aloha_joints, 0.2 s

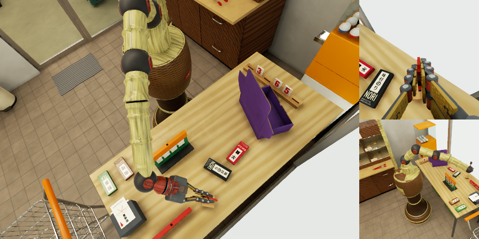R joints 60 49 50 24 -119 -61 -110, 617 -598 991, 75 23 -62, 29 -96 -1, 5. Torso joints 349. Base. Camera 669 -669 1870, -33 34 -88, 87 48 -14
[1.052, 0.852, 0.870, 0.410, -2.080, -1.071, -1.920, 0.04, 0.349, 0.000, 0.000, 0.000]

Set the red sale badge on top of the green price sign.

[1.030, 0.711, 0.949, 0.488, -2.030, -0.940, -1.854, 0.00, 0.349, 0.000, 0.000, 0.000]
